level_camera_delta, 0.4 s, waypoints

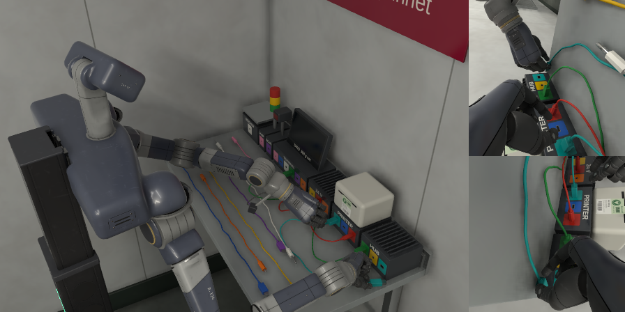R 320 1074 913, 70 71 4, -3 -2 100, 5, tips 15 33 124, 15 61 125, 7 43 74, -10 40 66, -21 39 59. L 209 1007 1091, 64 71 30, -43 0 90, 5, tips 15 -32 124, 16 -61 125, 6 -44 74, -10 -40 66, -21 -39 60. Base. Camera 1091, -3 57 82, 100 5 0

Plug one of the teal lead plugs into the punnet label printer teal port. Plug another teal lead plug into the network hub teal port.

R501506500500500500496t500505500i500496500m500500500r500500500l500500500 L500500500500500500499t500500500i500500500m500500500r500500500l500500500 B500500500
